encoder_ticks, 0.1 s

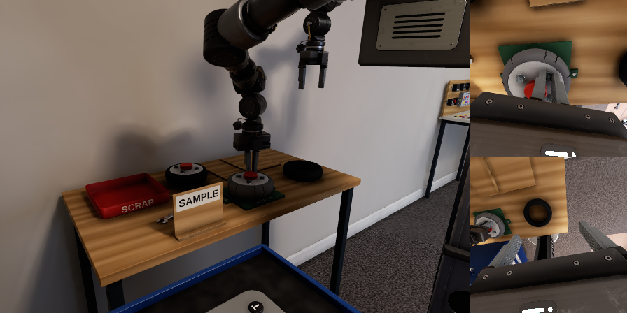R joints 114 43 -121 124 -69 7 -2, 440 -300 1170, 0 0 -100, -19 -98 0, 110. L joints 72 -3 -111 69 -65 -10 131, 484 10 914, 0 0 -100, -52 -85 0, 12. Torso joints 945. Base. Camera -58 769 1255, 60 -74 -30, -78 -63 1
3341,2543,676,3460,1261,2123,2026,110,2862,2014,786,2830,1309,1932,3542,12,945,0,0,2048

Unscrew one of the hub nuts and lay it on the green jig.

3342,2543,676,3460,1261,2124,2025,110,2883,2004,741,2839,1339,1963,3392,27,945,0,0,2048
